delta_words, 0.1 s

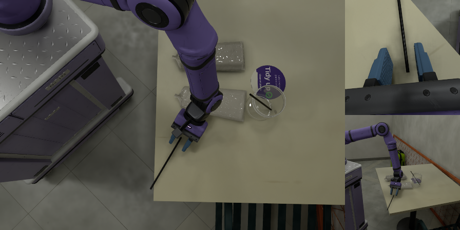R 31 1018 67, -40 65 -65, -86 -1 51, 37. Camera 1050, 1 99 15, 100 -1 0

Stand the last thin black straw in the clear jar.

R left 3 down 2 near 3 ccw 1 close 4
